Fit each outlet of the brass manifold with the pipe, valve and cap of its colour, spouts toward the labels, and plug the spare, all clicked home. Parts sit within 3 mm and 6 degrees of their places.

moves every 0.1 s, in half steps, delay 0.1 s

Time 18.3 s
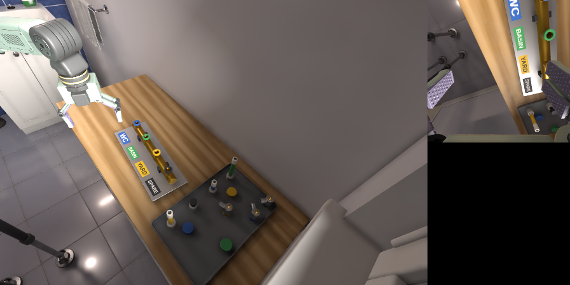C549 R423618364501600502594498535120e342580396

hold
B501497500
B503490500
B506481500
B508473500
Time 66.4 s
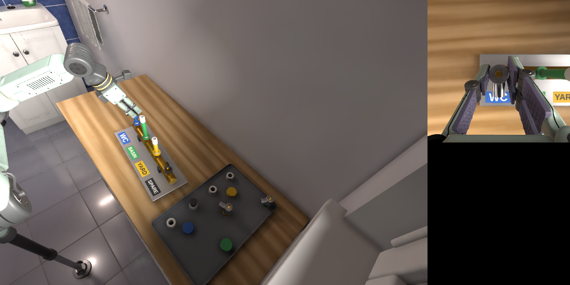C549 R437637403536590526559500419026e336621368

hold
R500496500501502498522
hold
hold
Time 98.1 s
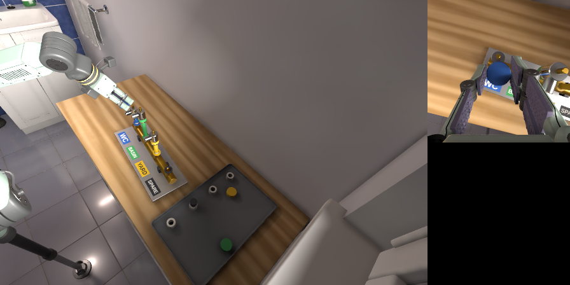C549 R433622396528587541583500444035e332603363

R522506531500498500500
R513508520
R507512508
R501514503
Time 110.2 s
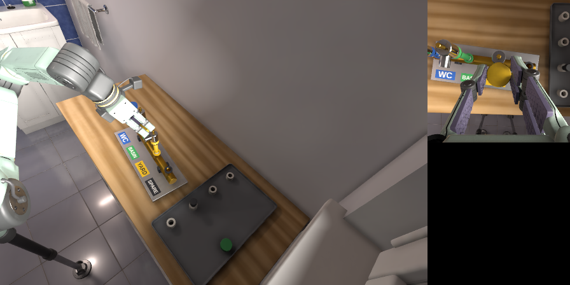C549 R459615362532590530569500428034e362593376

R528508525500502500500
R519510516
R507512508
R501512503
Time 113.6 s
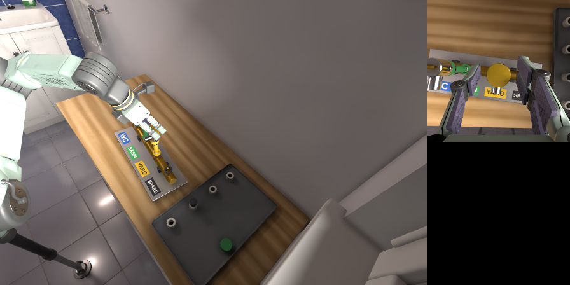C549 R464622367532590530569500427056e365597379

hold
hold
R482488482
R467478463
R465474440500506500500
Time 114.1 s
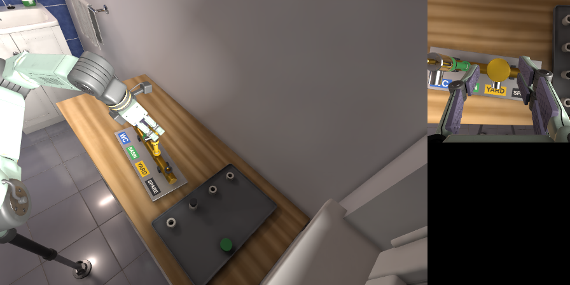C549 R462620364532590530569500427056e364596378

R478484424500512500500
R509508415500520500500
R537528409500526500500
R552538410501530498500e577494516
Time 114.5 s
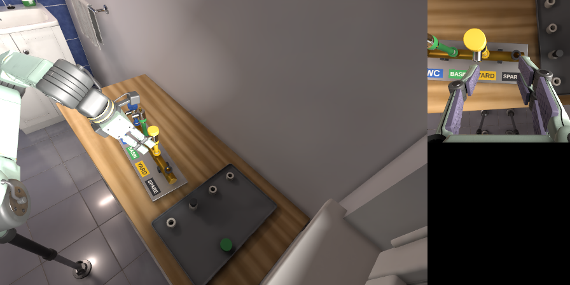C549 R460619347536590527560500420056e364593377

R557540412501530498500
R563540415499532497500
R569540420499532497500
R574538428499532497500
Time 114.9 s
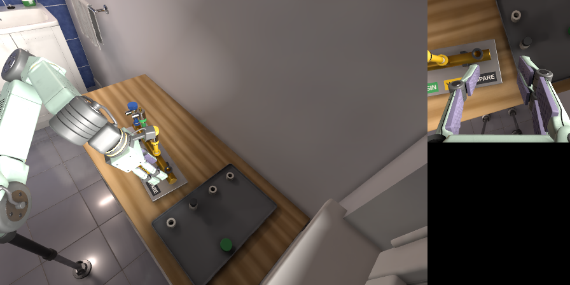C549 R473628329542589519541500409056e382590380

R581540431500532496500
R587540438500532496500e598518496
R589536444500532496500
R592536450500532496500
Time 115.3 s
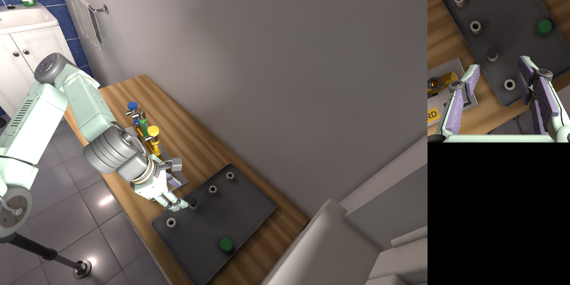C549 R491637315546588509518500402056e403591379

R595536454500530496500
R595538454499528497500
R591538452499526497500
R584536448500522496500
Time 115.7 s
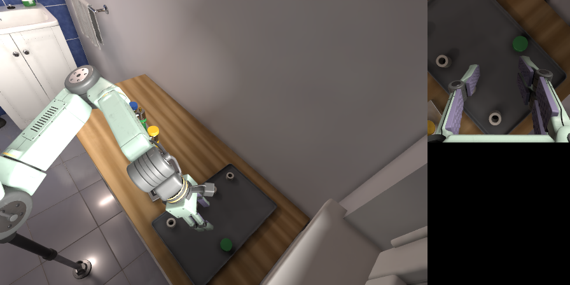C549 R509644305548588500499500400056e422596376

R577534449500516496500
R559528458499510497500
R543520468
R522510482
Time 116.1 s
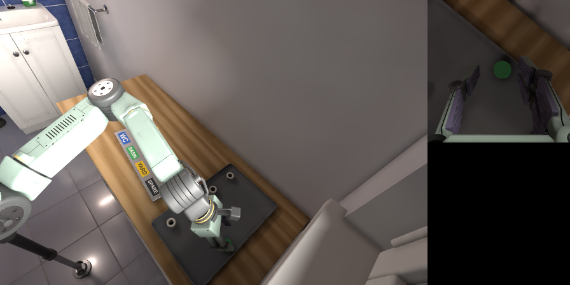C549 R525651294549587493486500401056e438601369

hold
hold
R499500502500502500500
hold
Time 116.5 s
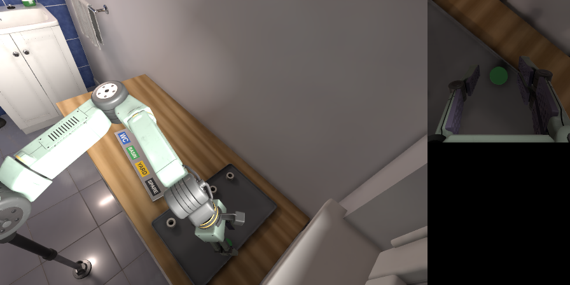C549 R527652293549587493486500401056e440601367

hold
R500518500
R501538498
R501548498
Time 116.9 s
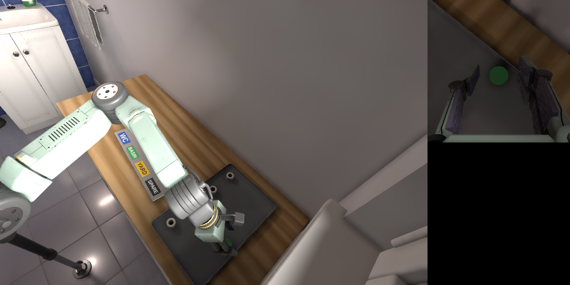C549 R527655293549587493486500401056e440602368

R498546499
R498538499
R500528500
R500514500
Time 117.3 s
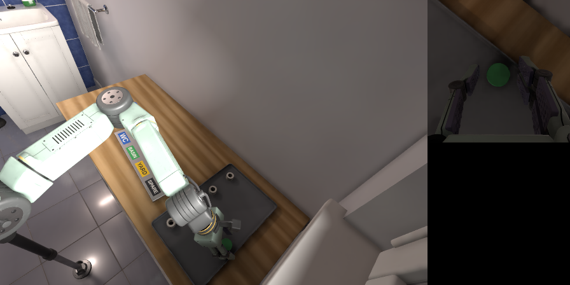C549 R527664292549587493486500401056e441607368

hold
hold
R500500500500500500460
R500500500500500500460
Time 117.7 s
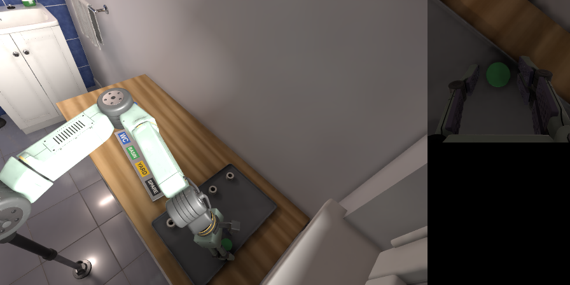C549 R527665292549587493486500401056e441607368

R500500500500500500460
R500500500500500500460
R500500500500500500460
hold
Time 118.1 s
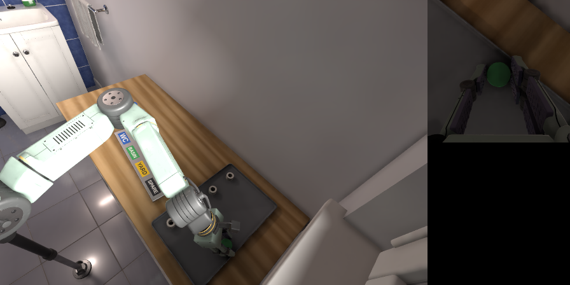C549 R527665292549587493486500401035e441607368

hold
hold
hold
hold
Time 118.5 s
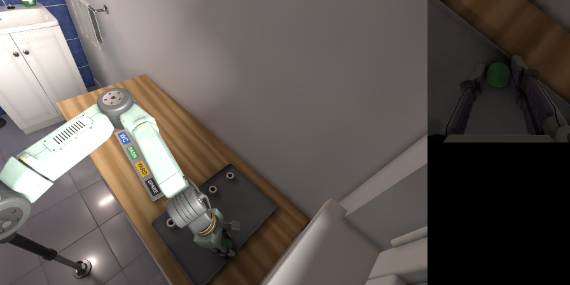C549 R527665292549587493486500401035e441607368

hold
hold
R500476500
R498450504500498500500
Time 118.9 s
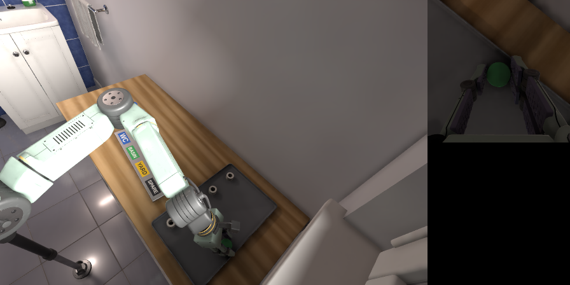C549 R527665292549587493486500401034e441607368

R485434517500492500500
R469428531500486500500
R453434550500480500500
R441444560500476500500
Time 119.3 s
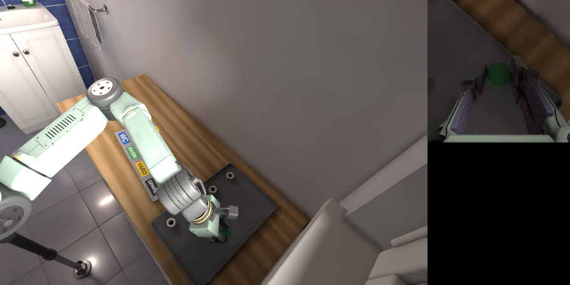C549 R524652296550586495491500400034e437601370

R436448564500474500500
R435450568502472501500
R435450568501472503500
R435450568499472502500
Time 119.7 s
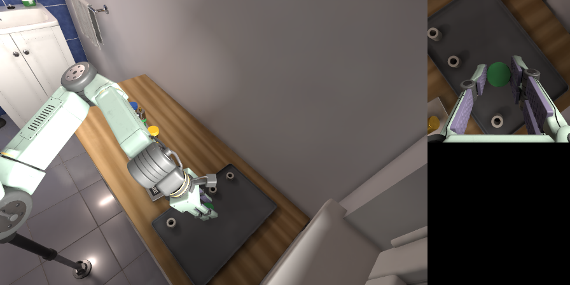C549 R509639311550586506513500401034e421593375

R435454568499474502500
R435456568502474501500e419488513
R431458571502472501500e419492509
R431460571499472502500
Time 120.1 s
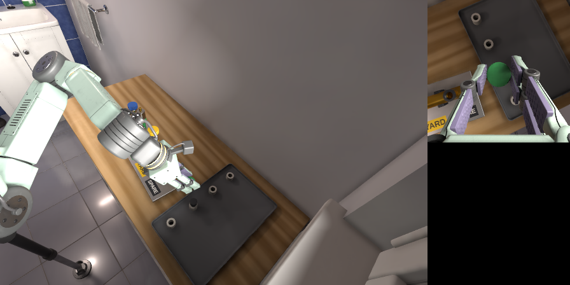C549 R494628326548586516532500405034e403589379

R430462572499472502500
R430466572502472501500
R430468572502472501500
R429468574499472502500
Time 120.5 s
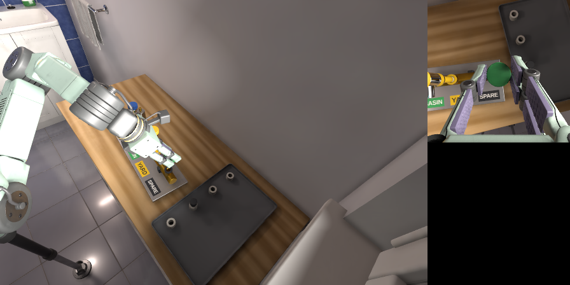C549 R479620341544586525550500413034e385589379

R428470576499472502500
R427472575500472500500
R428474573502472501500e429514485
R428474573501472503500
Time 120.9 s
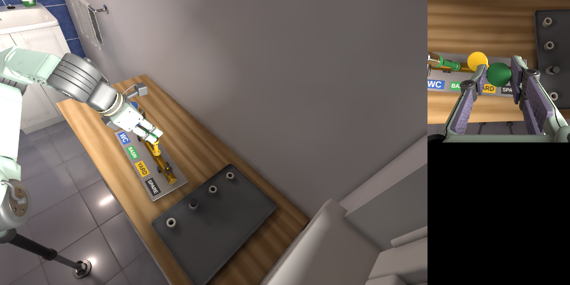C549 R465615355539586532565499424034e367590377

R430478572499474502500
R433478572500474500500e430498470
R445482557502478501500e435478461
R462488539502486501500e455480469
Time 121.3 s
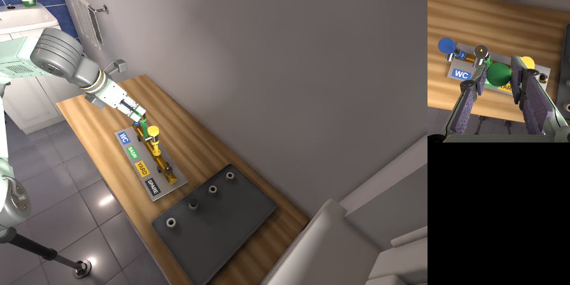C549 R448609372531587539580499440034e352593372

R481494520
R495500506500498500500
hold
hold
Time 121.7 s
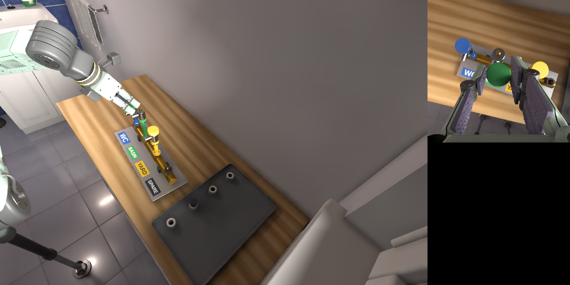C549 R445608376528587541582500443034e346590368

R512500517
R523502534
R528504538
R522506531
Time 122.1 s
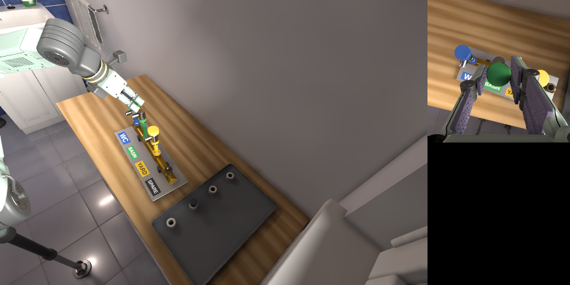C549 R448608380528587541582500443034e348590369

R514508521
R506512510
R501512503
R500512500
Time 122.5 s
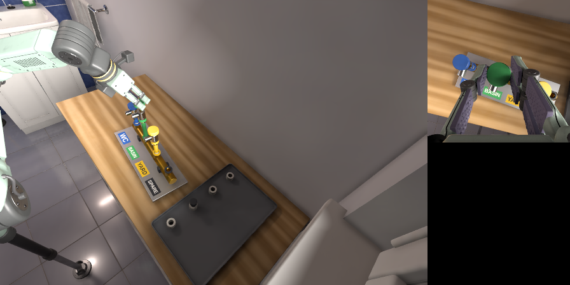C549 R451610384528587541582500443034e350591371

R500512500
R500514500
R500518500
R500520500
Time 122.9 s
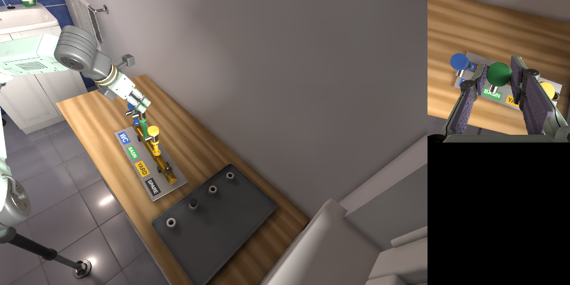C549 R451613384528587541582500443034e350592371

R500514500
hold
hold
R500512500
R500518500499500502500
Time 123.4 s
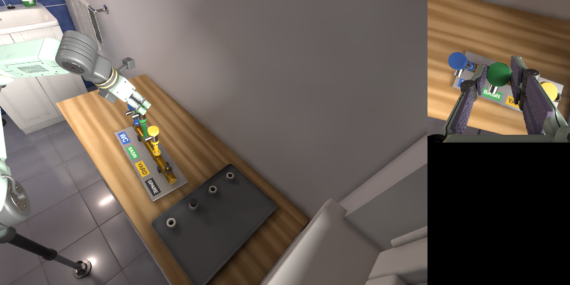C549 R451615384529586541582500443034e349593371

R500524500496500503500
R502528501
R502530501
hold
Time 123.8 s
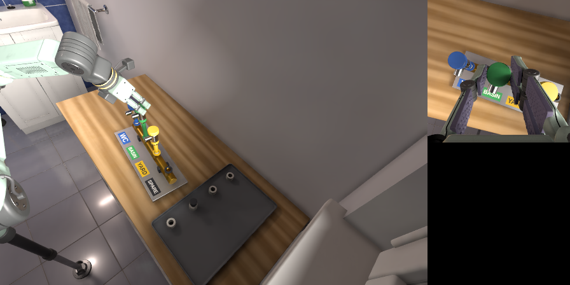C549 R450615384529586542583499444034e349594371

hold
R502520501
R502510501498500504500
R502502501
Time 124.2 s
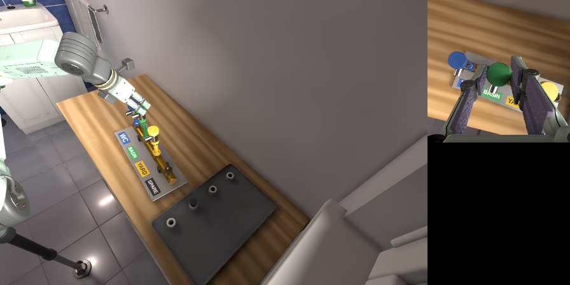C549 R450615384529586542583500444034e349594371

R502496501
hold
R500494500
hold
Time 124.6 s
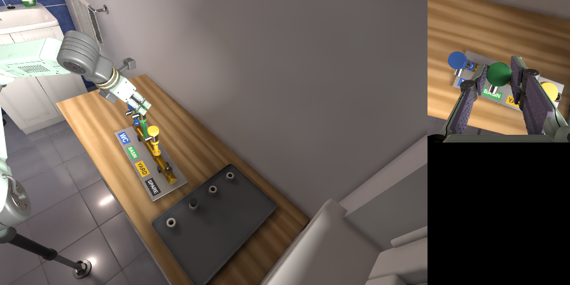C549 R451615384528587541583500444034e349593371

hold
R500496500501500498522
hold
hold
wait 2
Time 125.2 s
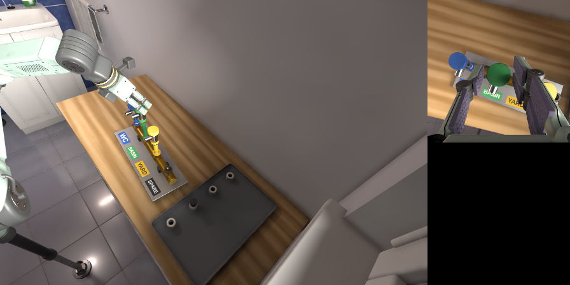C549 R451614384529586541583500444046e349593371

hold
hold
R500500500
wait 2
R487488482
R475478461500502500490
